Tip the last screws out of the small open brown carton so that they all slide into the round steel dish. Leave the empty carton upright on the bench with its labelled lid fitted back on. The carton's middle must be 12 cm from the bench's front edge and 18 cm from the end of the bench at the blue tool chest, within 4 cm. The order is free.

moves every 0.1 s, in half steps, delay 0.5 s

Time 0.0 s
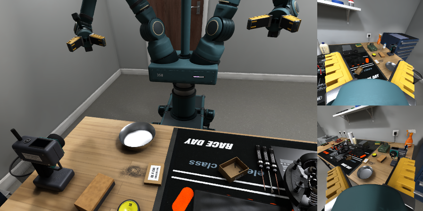C534 R424546428538515409408500461087e442471508 L586532401435507424424501565087e601464489

hold
L496508489
L487522470502500499500
L479538452506504494500
L473550442509508488500
L469562432513510483500
L470568429516510479500
L470576429518512475500
L469578432520514474494
L471578436521514476500
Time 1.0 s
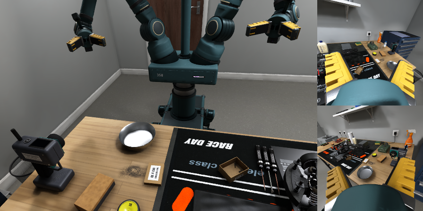C534 R424546428538515409408500461087e442471508 L583538393434511426425502566087e604465483

L474580436519512477488
L475584438518512475500
L476584440518512475492
L477584442518512475500
L476584444518514475494
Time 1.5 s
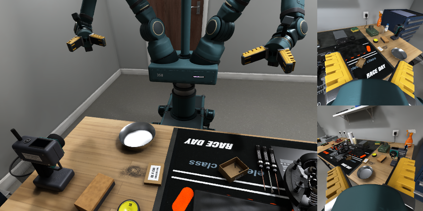C534 R424546428538515409408500461087e442471508 L575557375431535437434505575087e611473461

L477586446520514474500
L477590449520512474497
L476590451517510478500
L477592453515510482500
L478588459511508487500
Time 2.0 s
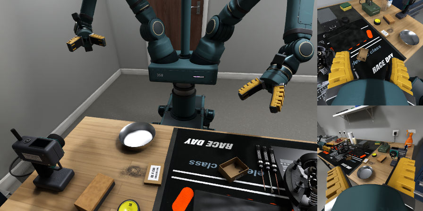C534 R424546428538515409408500461087e442471508 L568580359434559454445504584067e610486439

L478584467507504491500
L482570473
L484554481
L489534490
hold
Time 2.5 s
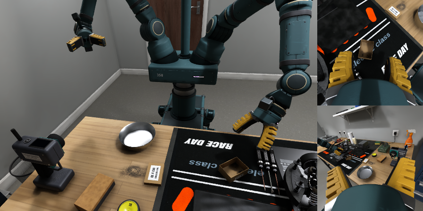C534 R424546428538515409408500461087e442471508 L562604345443577472456500590064e596502418

L500500500
hold
hold
L495512499
L486528496
